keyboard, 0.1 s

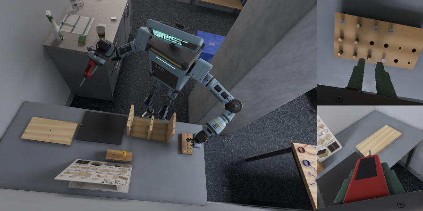R -363 899 744, -48 58 -66, -81 0 58, 42. L 481 1223 332, 1 100 0, 12 0 99, 20. Base. Camera 2058, 13 87 48, 99 -15 0

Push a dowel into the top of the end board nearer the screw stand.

R> x10 L> a1 f7 s1
